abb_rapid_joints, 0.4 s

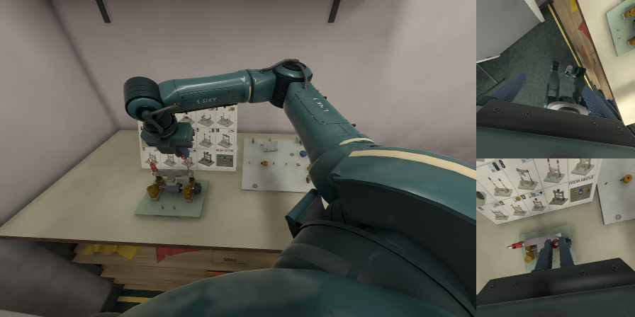R joints 103 37 -95 108 -102 99 113, 486 -185 1037, 30 -29 -91, -70 -71 -1, 14. L joints 136 50 -98 122 129 -98 72, 305 178 1165, 0 0 -100, 0 -100 0, 110. Torso joints 393. Base. Head -42 40. Camera 92 -57 1331, 57 -51 -64, -67 -74 0
T_ROB_R: MoveAbsJ [103.2,37.2,-95.4,107.7,-101.8,98.9,112.9], vmax, fine, tool0;
T_ROB_R: g_MoveTo 13.8;
T_ROB_L: MoveAbsJ [136.0,50.2,-98.4,122.0,129.2,-97.6,72.4], vmax, fine, tool0;
T_ROB_L: g_MoveTo 110.0;
Set_torso [393.3];
Set_base [0.0,0.0,0.0];
Set_head [-42.1,39.9];

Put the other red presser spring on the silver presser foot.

T_ROB_R: MoveAbsJ [102.1,38.0,-96.0,106.8,-103.2,97.6,111.6], vmax, fine, tool0;
T_ROB_R: g_MoveTo 0.1;
Set_base [-0.1,-0.1,0.0];
Set_head [-42.0,40.0];
